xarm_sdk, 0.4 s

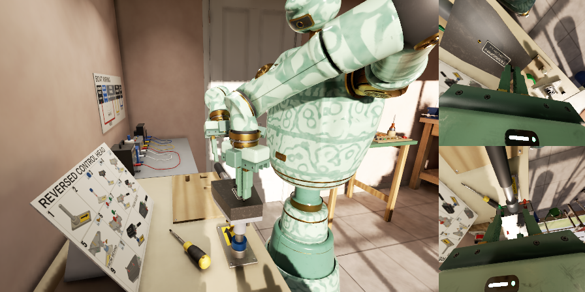R 367 -7 225, 8 46 -88, -98 17 0, 45. L 401 186 203, -2 1 -100, -30 95 1, 8. Base. Camera 635 599 455, -37 -89 -28, -92 38 -1
right.set_servo_cartesian([367.3, -6.7, 224.5, 179.9, 27.8, -100.1])
right.set_gripper_position(350)
left.set_servo_cartesian([400.9, 186.3, 203.3, 179.3, -0.9, -162.3])
left.set_gripper_position(61)
base.move(0.0, 0.0, 0.0)

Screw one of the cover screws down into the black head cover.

right.set_servo_cartesian([367.4, -6.7, 224.4, 179.9, 27.8, -100.1])
left.set_servo_cartesian([400.6, 185.8, 196.3, 179.3, -0.9, -162.3])
left.set_gripper_position(1)
